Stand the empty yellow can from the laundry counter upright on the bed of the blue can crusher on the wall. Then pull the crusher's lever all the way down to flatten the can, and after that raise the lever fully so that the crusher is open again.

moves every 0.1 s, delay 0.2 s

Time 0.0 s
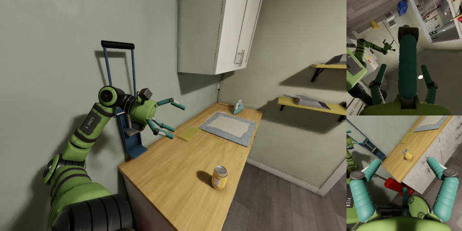C525 R610572251471524593596502529102e592615176 L503548331592535482523490597102e412581316

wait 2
L501500500498500499500
L503500501495499498500
L506500502491498496500
L509499504488497494500
L512499505484496492500e502512497
L514499506479496491500e504516497
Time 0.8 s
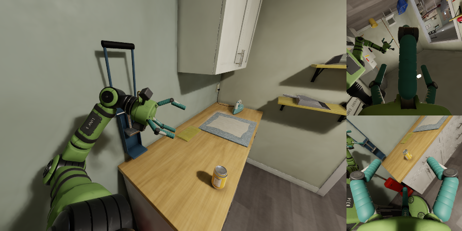C525 R610572251471524593596502529102e592615176 L504548331593532481522494597102e412582316

L516498508474495489500e505519496
L518498510470495487500e505521494
L519498512466494485500e506523493
L520499515462494484500e507526492
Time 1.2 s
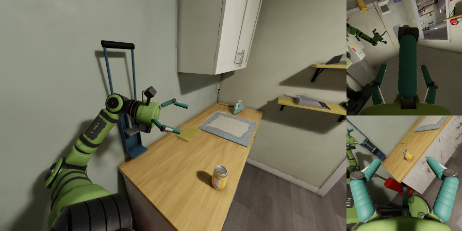C525 R610572251471524593596502529102e592615176 L508548333596519480518513598102e413586315

L521500518458495483500e509528491
L522503521454496482500e512530491
L523506523450496481500e514532489
L523510525446497481500e516533489
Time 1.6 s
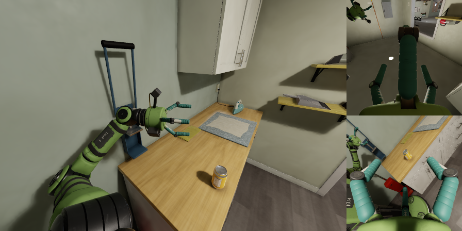C525 R610572251471524593596502529102e592615176 L514547337598495483517547587102e415593312

L525514526444498480500e519534488
L526520526441500480500e522534488
L529526525440501480500e525534488
L532533522438503480500e527533487
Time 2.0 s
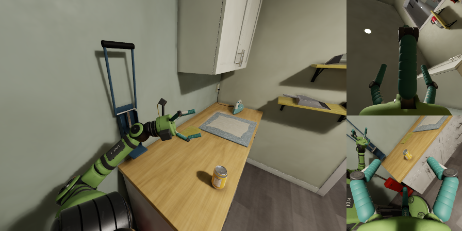C525 R610572251471524593596502529102e592615176 L522550345595468498529582549102e420604309

L535539517437504481500e529532487
L539546511436505482500
L542551502436506483500
L545556493437506484500e535528486
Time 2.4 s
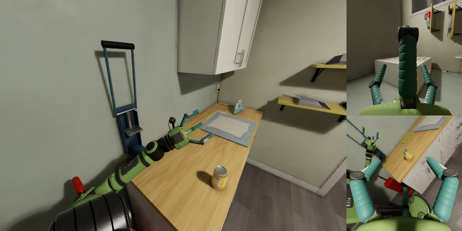C525 R610572251471524593596502529102e592615176 L532559353585453523550586489102e429615306

L546559487440504487500e537526486
L541560486446499492500e537523486
L532559490456493500500
L520559495466487508500
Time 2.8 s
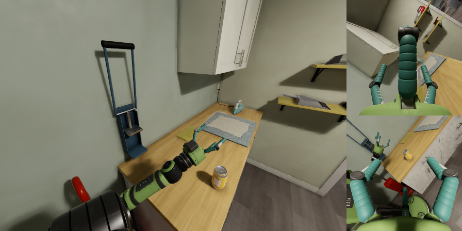C525 R610572251471524593596502529102e592615176 L545576353579462549561548437102e440624301

L509558499474485516500e528513485
L501557500480484522500e525512485
L496556499483487526500e523510485
L494554495485490528500e522509486
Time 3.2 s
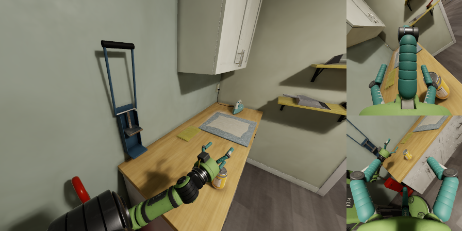C525 R610572251471524593596502529102e592615176 L553594351573489568568520430102e451630296

L492550491487493528500e521507487
L492546486488496527500e520506488
L492541483488498526500e518505489
L492535482489500523500e517504490
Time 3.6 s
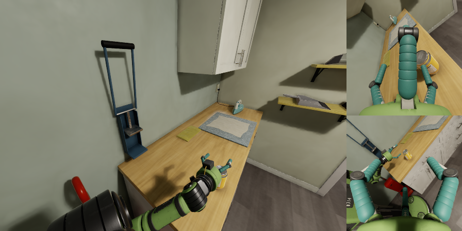C525 R610572251471524593596502529102e592615176 L552612349562522576570528435102e458633291

L493530481490501520500e515503491
L494525482492502517500e513503492
L495520485493502514500e510502493
L496515488494502511500e508502495
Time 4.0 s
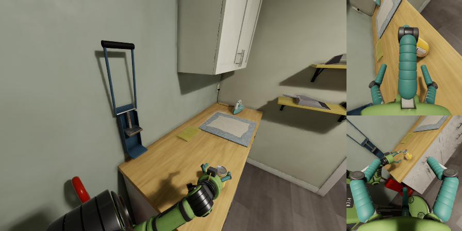C525 R610572251471524593596502529102e592615176 L550623345553544573564536432102e463635288

L498510491496502507500
L499506494497501504500
hold
L500501499
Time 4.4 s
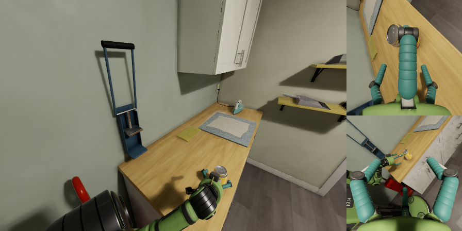C525 R610572251471524593596502529102e592615176 L548629340547557568556540427102e465635286

hold
hold
L502504504
L506508509
L512516518
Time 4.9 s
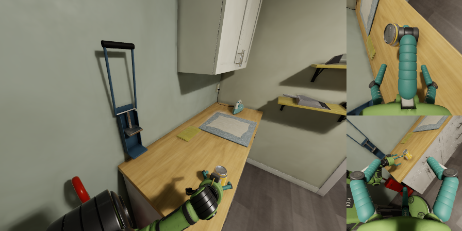C525 R610572251471524593596502529102e592615176 L548630339546559567555540427102e466635286

L518523526
L522528531
L523529531
L519524526
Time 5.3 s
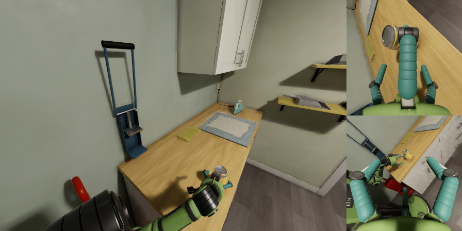C525 R610572251471524593596502529102e592615176 L551633342546559567555540427102e467635288

L514518519
L508510511
hold
hold
